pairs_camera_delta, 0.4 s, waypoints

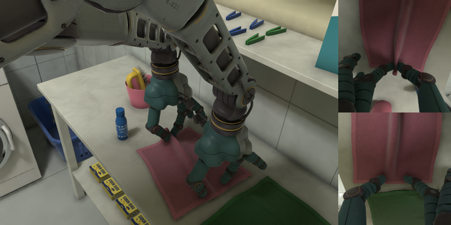R 134 211 923, -4 77 64, 83 -33 45, 59, tips 0 -45 232, 37 164 207, 0 42 234, -37 164 207. L 4 68 1073, 7 80 59, -79 41 -46, 1, tips 0 20 232, 37 -124 232, 0 -10 235, -37 -124 232. Camera 753, 1 -80 -60

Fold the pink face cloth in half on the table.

R: position x=+0 y=+0 z=+0 rotation rx=+0.1 ry=+0.1 rz=-0.1 grip=-5 thumb thumb_x=+0 thumb_y=+3 thumb_z=+0 index index_x=+0 index_y=-1 index_z=+0 middle middle_x=+0 middle_y=-4 middle_z=-1 ring ring_x=+0 ring_y=-1 ring_z=+1 | L: position x=+1 y=+1 z=+0 grip=-1 thumb thumb_x=+0 thumb_y=-26 thumb_z=-11 index index_x=+0 index_y=+0 index_z=+0 middle middle_x=+0 middle_y=+38 middle_z=-22 ring ring_x=+0 ring_y=+0 ring_z=+0
